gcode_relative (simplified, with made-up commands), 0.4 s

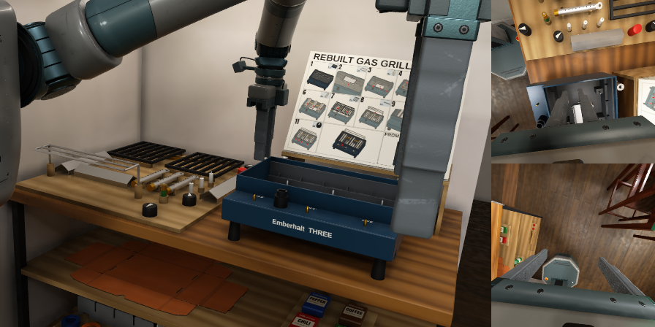R 668 -95 361, 0 0 -100, 0 -100 0, 128. L 371 630 173, -1 1 -100, 13 99 1, 26. Base. Camera 644 -469 468, -26 92 -27, 95 29 8

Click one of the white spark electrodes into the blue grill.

T2 G91 G1 X-91.3 Y21.3 Z0.2 A-0.5 B-0.2 C0.0 S25.9
